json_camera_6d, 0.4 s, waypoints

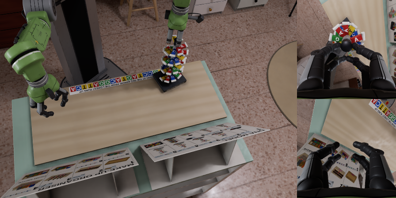R -329 21 889, -2 52 85, 66 -63 40, 33, tips 19 -24 146, 18 24 147, -18 24 147, -18 -24 146. L 102 -240 1032, -6 50 87, -17 85 -50, 24, tips 19 19 146, 18 -20 146, -18 -5 141, -18 6 141. Base. Camera 1063, 6 -49 -87
{"right": {"position": [-0.329, 0.021, 0.889], "rotation": [-0.748, -0.576, 0.330, 0.663, -0.631, 0.402], "gripper": 0.033, "thumb": [0.019, -0.024, 0.146], "index": [0.018, 0.024, 0.147], "middle": [-0.018, 0.024, 0.147], "ring": [-0.018, -0.024, 0.146]}, "left": {"position": [0.102, -0.240, 1.032], "rotation": [0.984, 0.174, -0.034, -0.168, 0.851, -0.498], "gripper": 0.024, "thumb": [0.019, 0.019, 0.146], "index": [0.018, -0.020, 0.146], "middle": [-0.018, -0.005, 0.141], "ring": [-0.018, 0.006, 0.141]}, "base": [0.000, 0.000, 0.000]}

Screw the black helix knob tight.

{"right": {"position": [-0.329, 0.022, 0.889], "rotation": [-0.748, -0.576, 0.330, 0.663, -0.631, 0.402], "gripper": 0.033, "thumb": [0.019, -0.024, 0.146], "index": [0.018, 0.024, 0.146], "middle": [-0.018, 0.024, 0.147], "ring": [-0.018, -0.024, 0.146]}, "left": {"position": [0.111, -0.250, 1.038], "rotation": [0.474, 0.779, -0.411, -0.879, 0.386, -0.281], "gripper": 0.009, "thumb": [0.019, 0.003, 0.140], "index": [0.019, 0.003, 0.137], "middle": [-0.018, 0.005, 0.136], "ring": [-0.018, -0.004, 0.137]}, "base": [0.000, 0.000, 0.000]}
